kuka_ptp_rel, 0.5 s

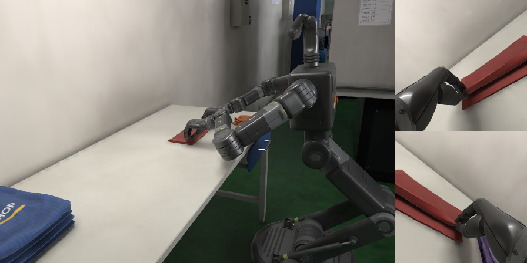R joints 74 38 -91 110 3 -71 90, 580 -115 832, 47 0 -88, 88 0 47, 0, tips 15 39 124, 22 52 126, 5 51 125, -13 47 121, -27 49 110. L joints 59 36 -73 111 -2 -73 77, 574 109 833, 47 0 -88, -88 -1 -47, 0, tips 18 -39 125, 22 -54 127, 7 -49 126, -13 -47 122, -28 -49 110. Torso joints 229. Base. Camera -117 1490 1405, 40 -85 -33, -91 -41 -3

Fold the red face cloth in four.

R: PTP_REL {A1 0.05, A2 0.42, A3 0.01, A4 1.97, A5 1.08, A6 -1.52, A7 -0.28}
L: PTP_REL {A1 1.03, A2 0.49, A3 -1.45, A4 0.96, A5 0.78, A6 -0.85, A7 0.99}
